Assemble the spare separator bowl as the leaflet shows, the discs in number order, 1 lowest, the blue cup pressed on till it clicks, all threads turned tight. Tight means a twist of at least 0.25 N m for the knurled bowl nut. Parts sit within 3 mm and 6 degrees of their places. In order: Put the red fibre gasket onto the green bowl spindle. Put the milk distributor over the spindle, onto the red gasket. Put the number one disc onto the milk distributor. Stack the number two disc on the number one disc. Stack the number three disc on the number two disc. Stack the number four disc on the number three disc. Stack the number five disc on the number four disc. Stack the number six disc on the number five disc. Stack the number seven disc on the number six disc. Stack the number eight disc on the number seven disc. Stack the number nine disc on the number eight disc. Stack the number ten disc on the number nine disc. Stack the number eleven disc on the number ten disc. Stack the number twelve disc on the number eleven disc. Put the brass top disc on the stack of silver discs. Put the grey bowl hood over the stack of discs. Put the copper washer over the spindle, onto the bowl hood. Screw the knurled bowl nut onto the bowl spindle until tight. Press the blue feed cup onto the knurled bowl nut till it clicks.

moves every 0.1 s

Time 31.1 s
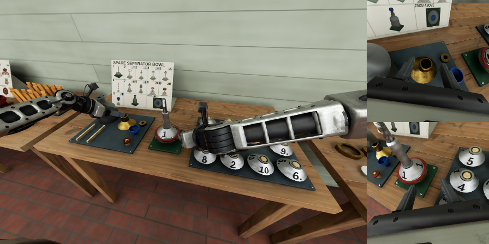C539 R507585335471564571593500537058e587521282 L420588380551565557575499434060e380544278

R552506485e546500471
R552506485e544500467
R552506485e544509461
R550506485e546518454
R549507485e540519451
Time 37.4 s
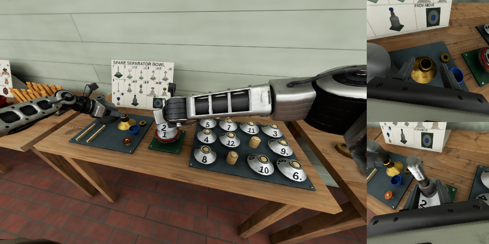C539 R481580355472564571593500537038e561523290 L420589380551565557575499434060e380544278

R500521499
R500514499
R500506500
hold
hold
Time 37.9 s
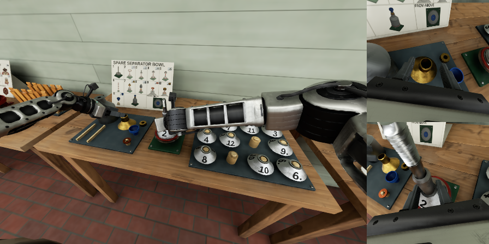C539 R481586355472564571593500537038e560527291 L420588380551565557575499434060e380544278

R500501500500500500519
hold
hold
hold
R503498494e504493499
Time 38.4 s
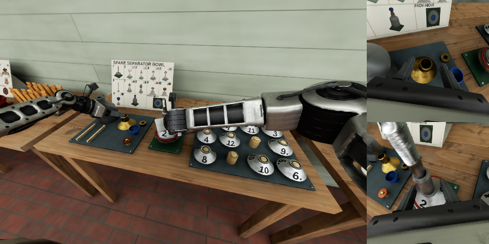C539 R481586354472564571593500537057e560528291 L420589380551565557575499434060e380544278

R507494484
R516491475
R527490471
R539492479
R548498494e545493486
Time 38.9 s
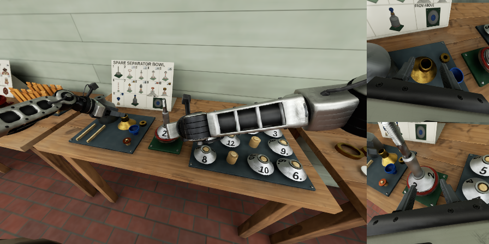C539 R495582343472564571593500537057e574523288 L420588380551565557575499434060e380544278

R553503506e544494483
R555504511e541496481
R555504511e539497479
R555504510e537497477
R554504510e532497477
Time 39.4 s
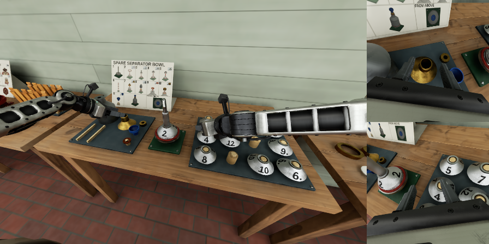C539 R524584348472564571593500537057e596521277 L420588380551565557575499434060e380544278

R554504510e529496476
R555504510e526495476
R555503510e523498477
R554503510e521501478
R554504510e518501479
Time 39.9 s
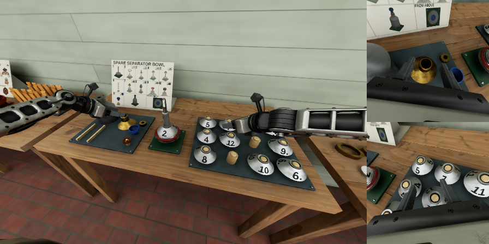C539 R551586352471564571593500537057e609519264 L420588380551565557575499434060e380544278

R552504510e513501484
R547504509e509500488
R544502508e507501491
R544502508e511513487
R545503509e514529484
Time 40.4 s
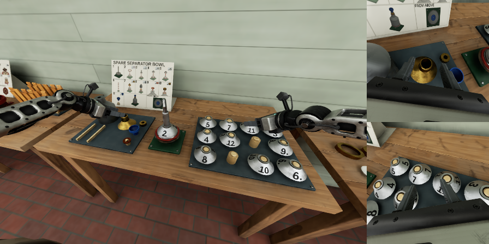C539 R577587357472564572593500536057e615521256 L420588380551565557575499434060e380544278

R548505508
R552504509
R552503510500499500500
R551504509
R543503508
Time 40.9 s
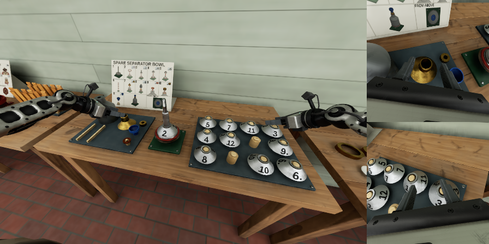C539 R604590361471564571593501537057e618537252 L420588380551565557575499434060e380544278

R532502506
R518501504
R508500502
hold
hold
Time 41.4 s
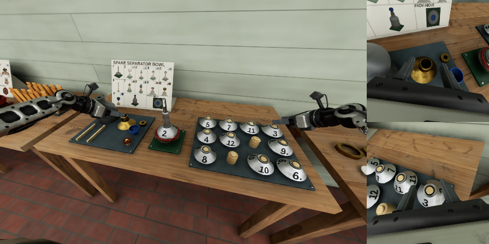C539 R614590363471564571593501537057e617540255 L420588380551565557575499434060e380544278

R499502500
R499509502
R498516504
R497518504
R499515501
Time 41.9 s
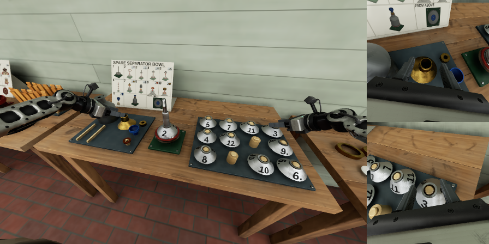C539 R613596364471564571593501537057e615543256 L420588380551565557575499434060e380544278

R500508500500500499500
hold
hold
hold
R500500500500500500460
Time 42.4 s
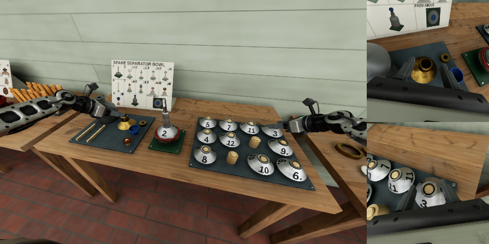C539 R613598364472565571593500537054e615544257 L420588380551565557575499434060e380544278

R500500500500500500460
R500500500500500500461
hold
R500498500
R500488500
R499477500
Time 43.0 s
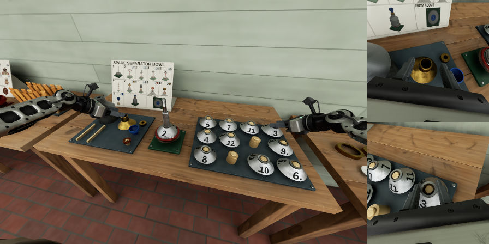C539 R613596364472565571593500537038e615543256 L420588380551565557575499434060e380544278

R491469499
R481466499
R468471497e506474494
R456477496
R451481496
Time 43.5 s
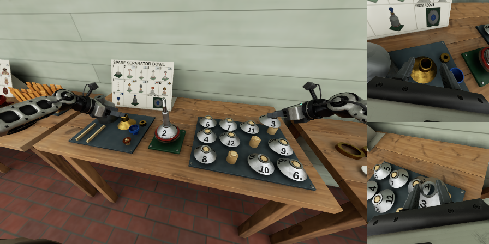C539 R600580363472565571593499537038e618530254 L420588380551565557575499434060e380544278

R450481496
R450481496
R450481496
R450481496
R451481496
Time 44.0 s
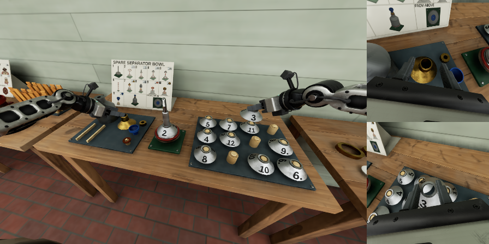C539 R573570362472564571593499537038e614517257 L420588380551565557575499434060e380544278

R451481496
R451481495e481476514
R450481495
R450481496
R451481496
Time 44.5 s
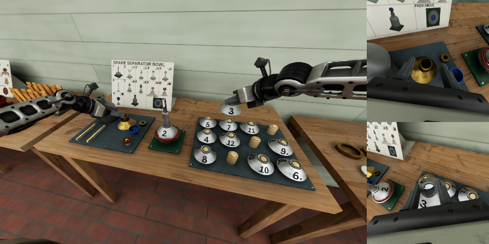C539 R546560360472565571593500537038e604506265 L420588380551565557575499434060e380544278

R451481496e474484515
R451481496e471483515
R450481496e469484515
R451481496
R451481496
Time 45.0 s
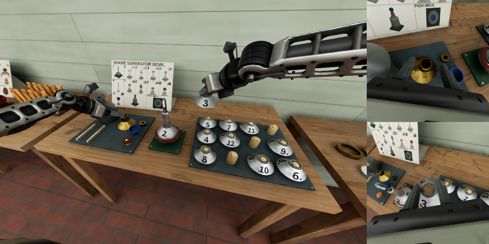C539 R519550358472565571593500537038e588498273 L420589380551565557575499434060e380544278

R451481496
R450482496e461488509
R449487496
R449494495
R453504496
